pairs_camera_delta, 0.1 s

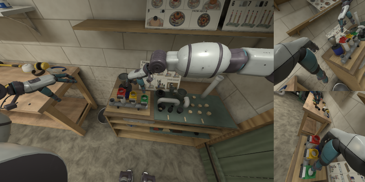R -11 -21 625, 0 65 76, -89 -34 29, 75, tips 21 -7 153, 21 123 155, 9 54 93. L -435 -6 562, 24 34 91, -54 83 -17, 119, tips 21 14 152, 30 -130 154, 6 -130 154. Base. Camera 755, 0 -66 -75

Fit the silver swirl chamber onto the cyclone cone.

R: position x=+52 y=-5 z=+22 rotation rx=+0.0 ry=+5.9 rz=+6.8 grip=+1 thumb thumb_x=+0 thumb_y=-1 thumb_z=+0 index index_x=+0 index_y=+0 index_z=+0 middle middle_x=+0 middle_y=+0 middle_z=-1 | L: position x=+0 y=+0 z=+1 rotation rx=-0.1 ry=+0.0 rz=+0.0 | base forward=+0 left=+0 turn_left=+0.0
